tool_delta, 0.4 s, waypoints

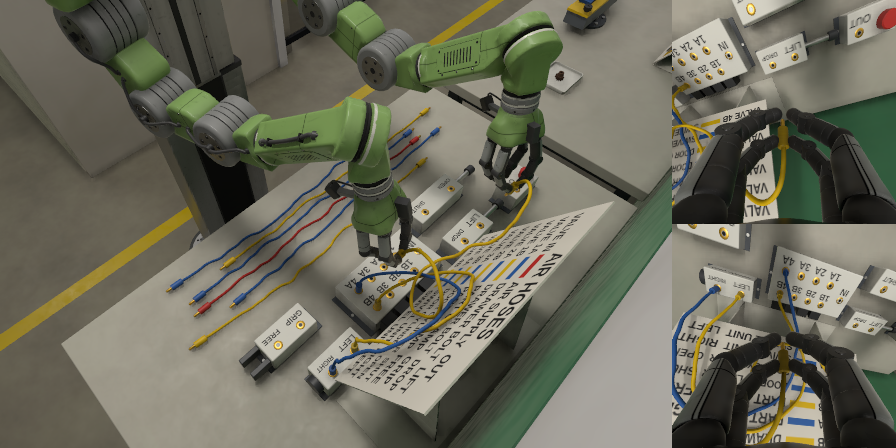R 82 668 399, 23 97 -13, 47 1 88, 4, tips 18 -10 146, 18 10 146, -18 12 147, -18 -12 147. L 313 668 552, 11 97 -24, 91 0 40, 4, tips 18 10 147, 18 -10 147, -18 -12 147, -18 12 147. Base. Camera 939, -1 83 56, 100 1 0

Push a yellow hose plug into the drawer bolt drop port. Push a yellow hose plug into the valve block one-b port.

R496579561503485512500i500500500m500480491r500520490 L523482555495486484499i500500501m500524488r500476488 B500500500
